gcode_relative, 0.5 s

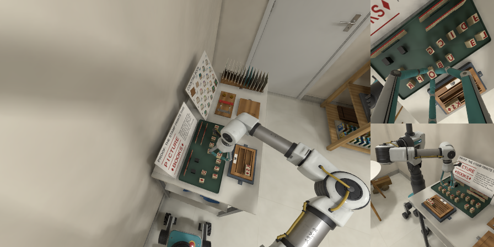R 557 -108 92, 7 1 -100, 30 -95 1, 24, tips 0 -20 199, 13 8 198, -17 11 199. Camera 187 9 936, 53 11 -84, 20 -98 0

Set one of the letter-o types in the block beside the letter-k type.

G91 G1 X5.6 Y-116.9 Z-1.2 A2.9 B-0.9 C2.6 S9.0
